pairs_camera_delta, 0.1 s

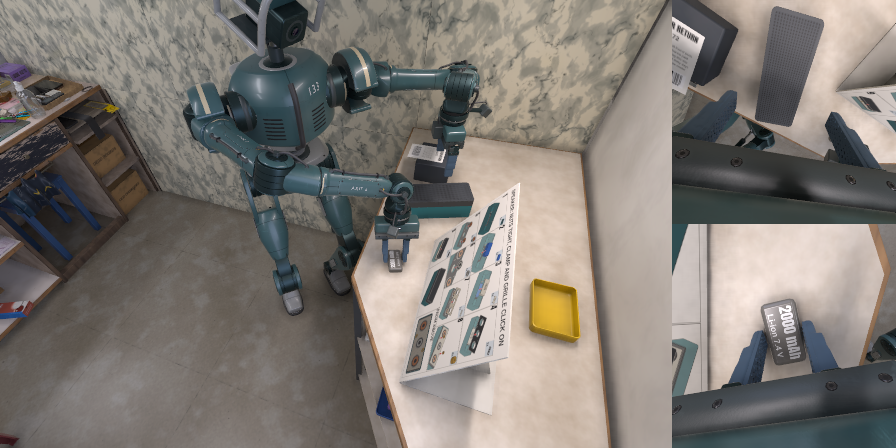R 161 91 996, 4 86 51, -100 2 5, 41. L 297 -177 996, 6 67 74, -1 74 -67, 100. Base. Camera 830, -6 -67 -74

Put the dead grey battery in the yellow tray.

R: position x=+0 y=+1 z=+1 grip=-9 | L: position x=+0 y=+0 z=+0 | base forward=+0 left=+0 turn_left=+0.0
